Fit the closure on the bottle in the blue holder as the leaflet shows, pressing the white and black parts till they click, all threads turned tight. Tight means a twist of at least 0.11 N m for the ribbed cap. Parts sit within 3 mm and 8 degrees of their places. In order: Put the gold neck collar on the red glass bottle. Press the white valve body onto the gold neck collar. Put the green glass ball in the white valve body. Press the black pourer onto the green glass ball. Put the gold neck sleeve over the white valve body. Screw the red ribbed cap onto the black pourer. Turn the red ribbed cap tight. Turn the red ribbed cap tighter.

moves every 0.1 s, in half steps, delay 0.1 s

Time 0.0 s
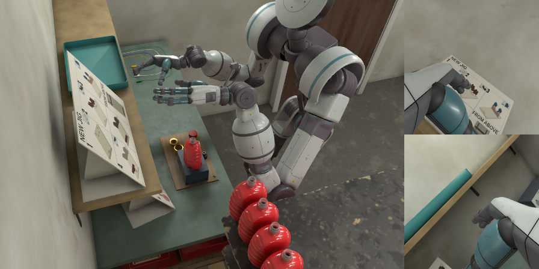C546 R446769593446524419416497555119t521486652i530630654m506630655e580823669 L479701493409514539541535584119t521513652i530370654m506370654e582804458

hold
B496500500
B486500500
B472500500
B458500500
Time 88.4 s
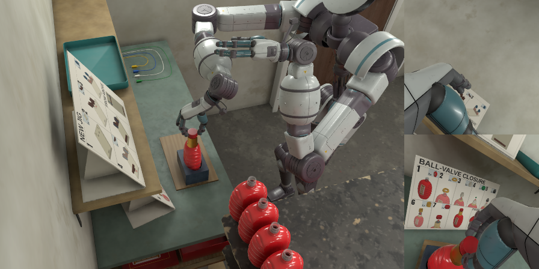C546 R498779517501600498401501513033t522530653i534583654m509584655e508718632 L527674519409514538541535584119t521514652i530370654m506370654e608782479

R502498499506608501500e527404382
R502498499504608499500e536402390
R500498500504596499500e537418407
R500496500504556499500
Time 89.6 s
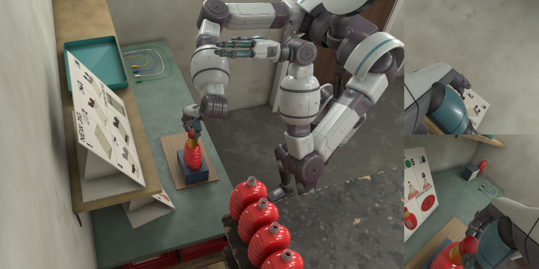C546 R499779517500600500452500588033t522530653i534583654m509584655e516697602 L527674519409514539541535584119t521514652i530370654m506370654e608782479

R500498500500508500500t499500500i500501500m500500501e506482492
R502500499500502500500t500499500m500501500e505482493
R502500499500494500500e504480499
R500496500500486500500t500499500i500501500m500501499e502480506
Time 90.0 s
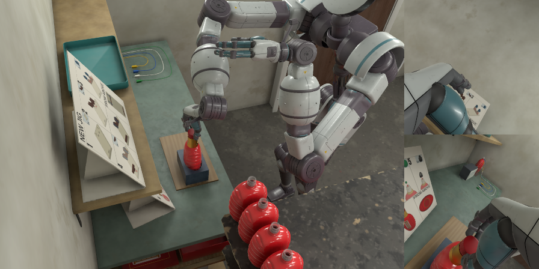C546 R499779517500600500454500589037t522528654i534585655m509586656e517694600 L527674519409514539541535584119t521514652i530370654m506370654e608782479

R500500503500476500500t500499500i500501500m500502500
R501502502499444498500t500495500i500506500m500506500
R500498500499412498500t500495500m500506500e489466561
R501498502498396501500t500497500m500504499
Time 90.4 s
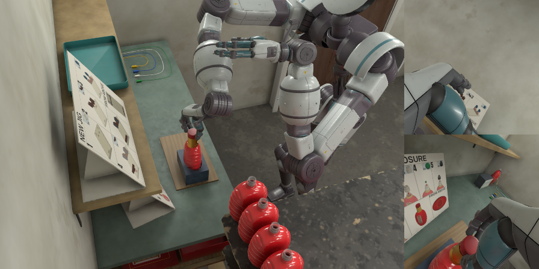C546 R499779517501600500429500571043t522526654i534588655m509589655e517691604 L527674519409514539541535584119t521514652i530370654m506370654e608782479

R501498502498392501500
R501502502499390498500t500501500
R498500501499390498500
R500500503497390500500i499500500e486502618
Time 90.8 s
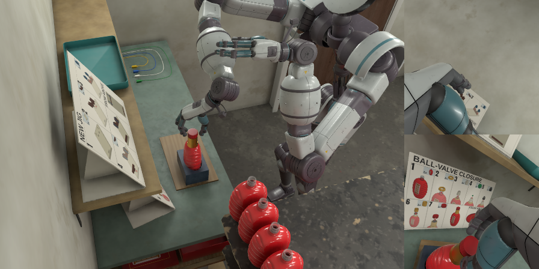C546 R499779517500600502400500499047t522524654i534591655m509592654e513686622 L528674519409514539541535584119t521514652i530370654m506370654e608782479

R500500503496392498500
R500498503496404498500m500499500e494514593
R498498501496416498500
R500498500496424498500e501506551
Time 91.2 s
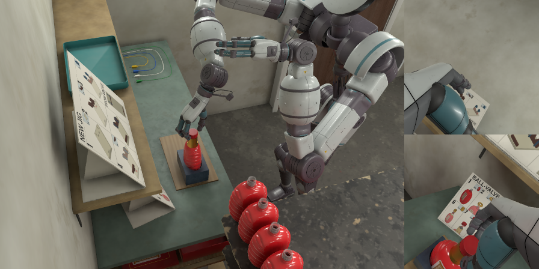C546 R499779517500600502427501432047t522524654i533591655m509592654e511687643 L527674520409514539541535584119t521514652i530370654m506370654e608782479

R497500500497432497500
R497498500499440498500
R498502501499444498500
R497500500496446498500
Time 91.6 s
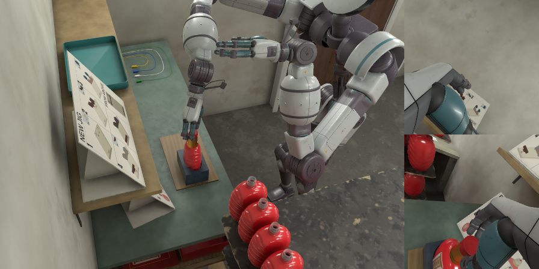C546 R499779517499600501467501406046t522524654i533591655m509591654e511689651 L528674519409514539541535584119t521514652i530370654m506370654e608782479

R497498500497446497500e488574517
R497502500499446498500e486602511
R499502498499444498500e489610499
R497500500502440499500e493612485
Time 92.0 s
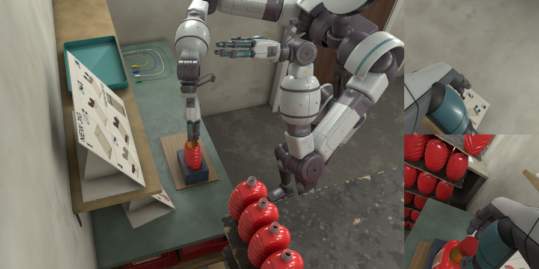C546 R499779517499600500507500400046t522524654i533591655m509591654e509702654 L527674520409514539541535584119t521514652i530370654m506370654e608782479

R500500500502428499500e497616461
R500504500502420499500e503618438
R499502498502410499500e507594411
R499502498502402499500
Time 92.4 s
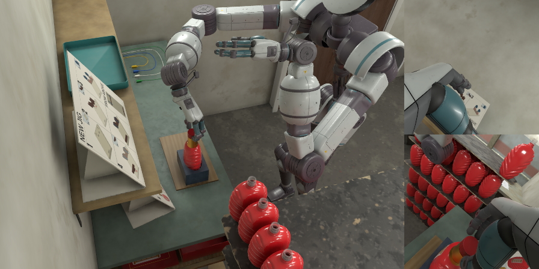C546 R498779517500600499557500418046t522524654i533591655m509591654e508726647 L527674520409514538541535584119t521514652i530370654m506370654e608782479

R503504497502428499500
R502498496503468500500
hold
hold
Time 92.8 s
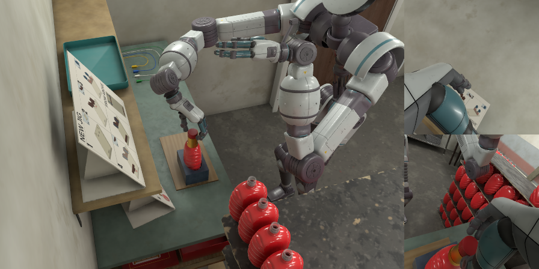C546 R498779517500600499586499448046t522524654i533591655m509591654e510733632 L527674519409514539541535584119t521514652i530370654m506370654e608782479

hold
R500502500
R500502500500498500500t500504500i500497500m500498500
R500502500500494500500t500506500i500495500m500495500
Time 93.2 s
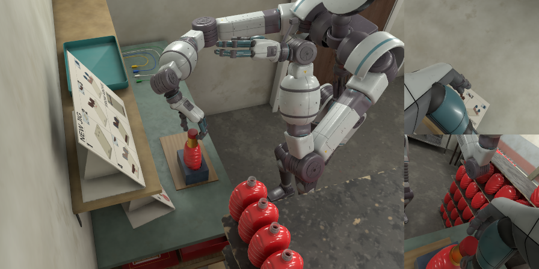C546 R498779517500600500586500449045t522525654i533591655m509591654e510733631 L527674519409514539541535584119t521514652i530370654m506370654e608782479

R500500500500492500500
R500500500500490500500t499505500i500495500m500495500
Rt499500500i500495500m500499500
R500500500502500499500i500498500m500501500
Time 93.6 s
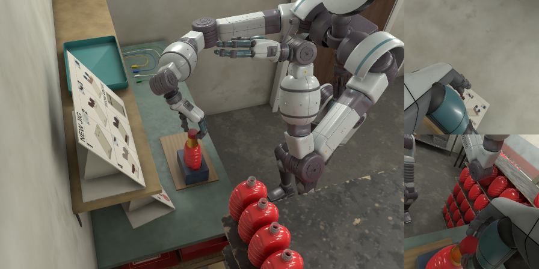C546 R498779517500600500589500454037t522529654i533585655m509586655e510733629 L527674519409514539541535584119t521514652i530370654m506370654e608782479

R500500500502508499500t501514497i500495499m499494498
R500500500500512500500t503531491i499488496m499486495
R500500500500514500500t503532490i498487496m499486495
R500500500500520500500t503528491i498487496e496494524
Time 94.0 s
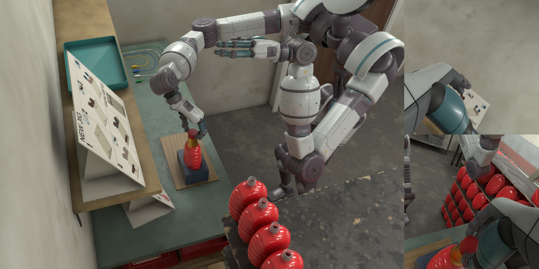C546 R498779517501600500585500447033t521532653i534585654m509585654e510733631 L527674519409514539541535584119t521514652i530370654m506370654e608782479

R500498500500534500500t503530490i498485496m499486495
R498498501500564503500t504532489i498484495m499485494
R501498502498584501500t504534488i498483495m500484494e499488589
R503498503497586500500t504538486i497480494m500482493e499468587
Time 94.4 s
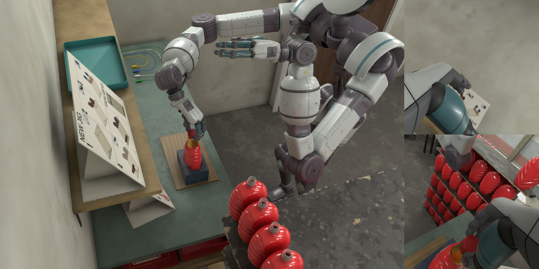C546 R498779517500600501563501422032t522532653i534585654m508585654e509732639 L527674519409514539541535584119t521514652i530370654m506370654e608782479

R501498502497582500500t505541484i497479494m500480493
R502498499498576501500
R502498499498572501500e500466541
R502498499498570501500e499452527
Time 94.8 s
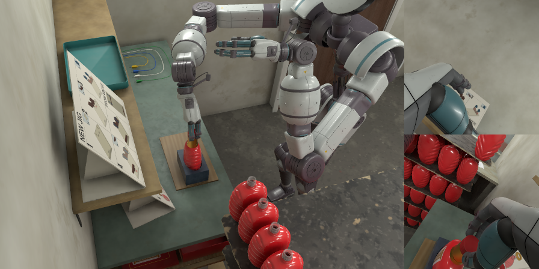C546 R499780517501600501503501400032t521533653i534584654m509585654e509724655 L527674519409514539541535584119t521514652i530370654m506370654e608782479

R500498500498568501500
R500498500498566501500
R500498500500566500500e498484491
R500498500501566502500
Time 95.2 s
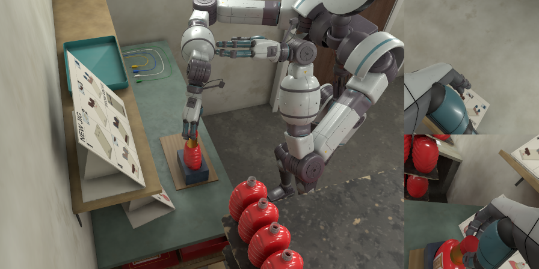C546 R499780517501600500460500408032t520533653i534584654m509585654e509719657 L527674519409514539541535584119t521514652i530370654m506370654e608782479

R500498500501566502500
R500498500501568502500
R500498500501568502500t510541484m499479492e498494450
R500498500504568502500
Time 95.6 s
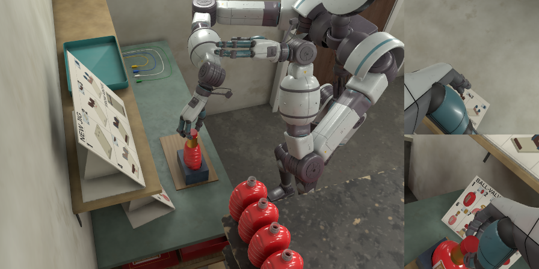C546 R499780517501600499419500442031t517533653i534583654m510586654e508718649 L527674519409514539541535584119t521514652i530370654m506370654e608782479

R500498500504568502500
R500498500503568500500e499498430
R500498500503568500500t515541484m498478491
R501498502503570500500
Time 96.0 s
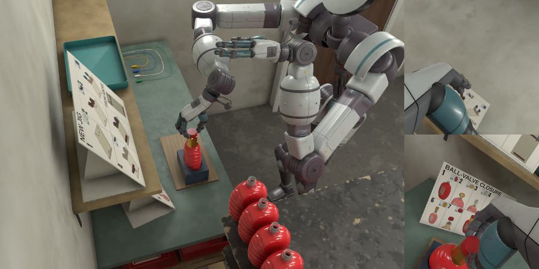C546 R498780517501600499401500485031t513533652i534582654m511587655e508718636 L527674519409514539541535584119t521514652i530370654m506370654e608782479

R501496502503570500500t519541484m497477491e507506424
R503498503504570499500e509482423
R501498502504570499500e512452420
R501498502504570499500t520541484m498476490e516434422
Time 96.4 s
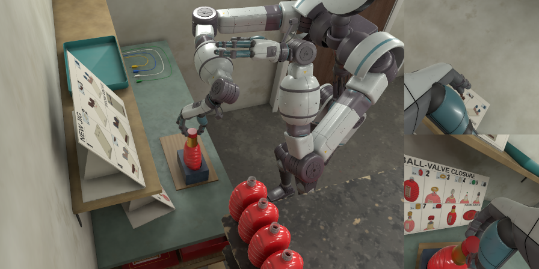C546 R498780517500600499404501527030t514534652i535581654m509587655e509718626 L527674519409514539541535584119t521514652i530370654m506370654e608782479

R501498502503572497500e518432425
R501498502502572499500t521541483e522432427
R501498502502572499500e525436430
R501498502502570499500t522542483e529438432
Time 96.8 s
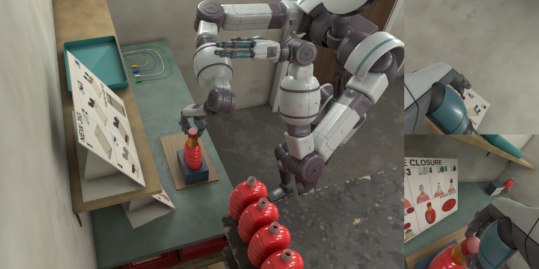C546 R499780517500600499432501573030t514533652i535581654m509587654e514701608 L527674519409514539541535584119t521514652i530370654m506370654e608782479

R501496502502554499500e522460451
R501496502502528499500t523542483i496482494
hold
hold
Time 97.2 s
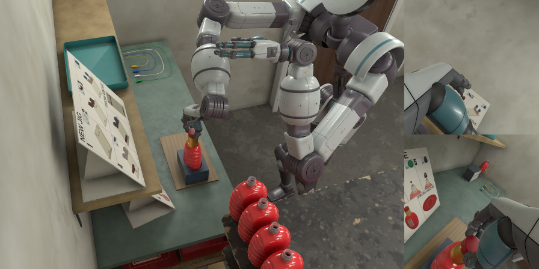C546 R499780517500600500450500587031t521533653i534583654m508586654e516695602 L527674519409514539541535584119t521514652i530370654m506370654e608782479

R499498498500504500500
Rt512541483i496478493m500480492
hold
Rt506541483i496477492m500482492
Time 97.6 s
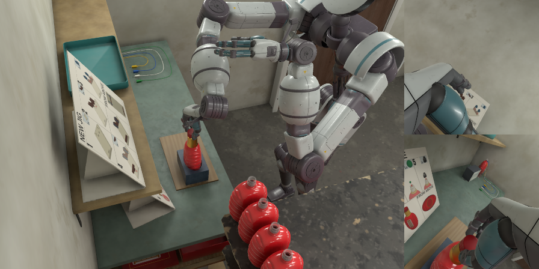C546 R499780517500600500451500587030t530533653i534584655m507583654e517696602 L527674519409514539541535584119t521514652i530370654m506370654e608782479

hold
R501496502t501541483
hold
R500496500500504500500t499521494i499488497m501492497e503492497
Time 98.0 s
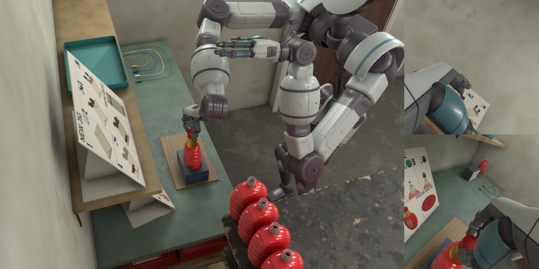C546 R499780517500600500451500587030t532533653i532585654m507581653e517696601 L527674519409514539541535584119t521514652i530370654m506370654e608782479

R500496500500508500500t500499500i500499500m501500500e506486492
R502496499500510500500i500501500m500501500e508482491
R502496499500510500500e508484491
R500498500500508500500t500501500i500501500m500501500e506484495
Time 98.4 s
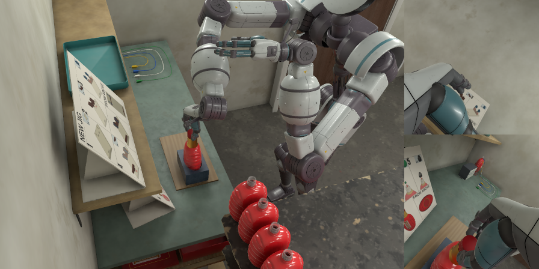C546 R499779517500600500457500590035t532530653i533587655m507583654e518693599 L527674519409514539541535584119t521514652i530370654m506370654e608782479

R498496501t500500499i500501500e503490497
R500486503t500496500i500504500m500504500
R500464500t494491500i500509500m501510500
R509452508500498500500t491488500i500511500m501515500e506458511
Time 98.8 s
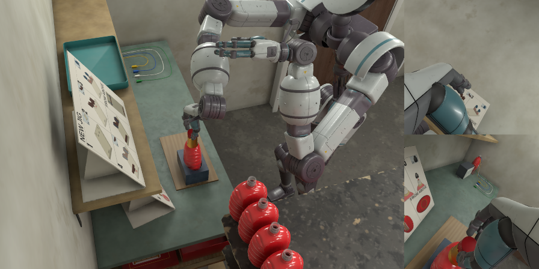C546 R499777517500600500458500591039t532528653i533589655m507586654e518691599 L527674519409514539541535584119t521514652i530370654m506370654e608782479

R525450524t491489500i501511500m501513500e509436521
R543456542500496500500m501508500e509426536
R561470558500494500500t497497500i501503500e496454555
R571484571502494499500i500499500m501500500e473514571
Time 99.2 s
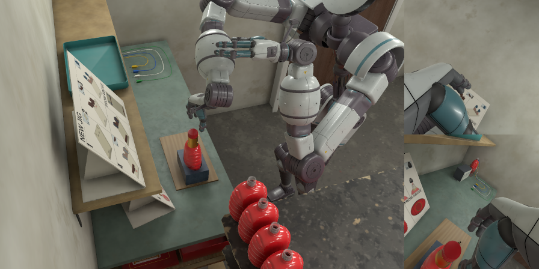C546 R505767523499600500456500590064t523516653i534601655m509600654e520679604 L528674519409514539541535584119t521514652i530370654m506370654e608782479

R571490573500494497500i500499500e468538574
R559490562500496497500
R547488547502496499500e497486537
R534496529e503478519
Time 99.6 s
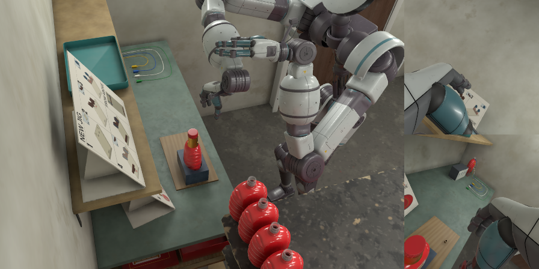C546 R519765537499600499453501588064t522516653i534600655m509600654e515681618 L527674520409514539541535584119t521514652i530370654m506370654e608782479

R517498512e504484505
R504500502
hold
hold
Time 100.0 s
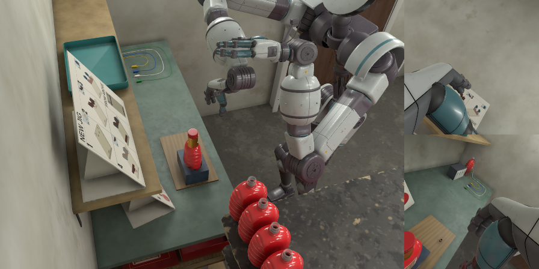C546 R522764539500600500452500588064t522516653i534600655m509600654e516678620 L528674519409514539541535584119t521514652i530370654m506370654e608782479

hold
hold
hold
hold
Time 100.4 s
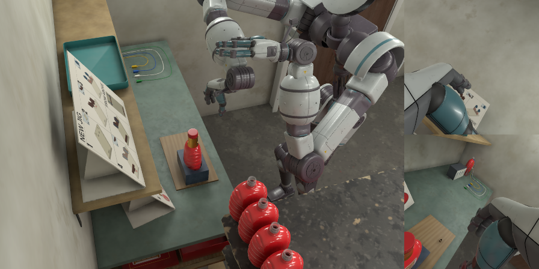C546 R522764540500600500452500588064t522516653i534600655m509600654e516678621 L528674519409514539541535584119t521514652i530370654m506370654e608782479

hold
hold
hold
hold
hold
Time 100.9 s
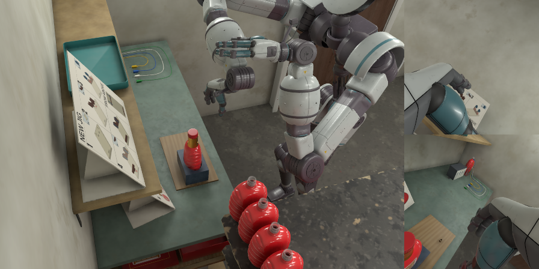C546 R522764540500600500452500588064t522516653i534600655m509600654e516678620 L527674519409514539541535584119t521514652i530370654m506370654e608782479

hold
hold
hold
hold
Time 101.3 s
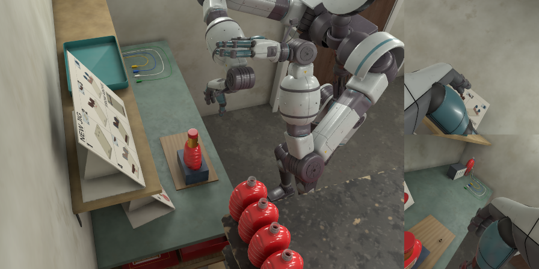C546 R522764540500600500452500588064t522516653i534600655m509600654e516678620 L527674519409514539541535584119t521514652i530370654m506370654e608782479

hold
hold
hold
hold
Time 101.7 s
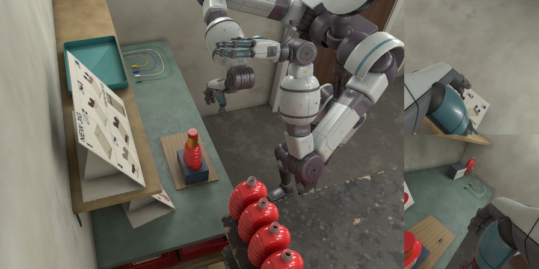C546 R522764540500600500452500588064t522516653i534600655m509600654e516678620 L527674519409514539541535584119t521514652i530370654m506370654e608782479

done
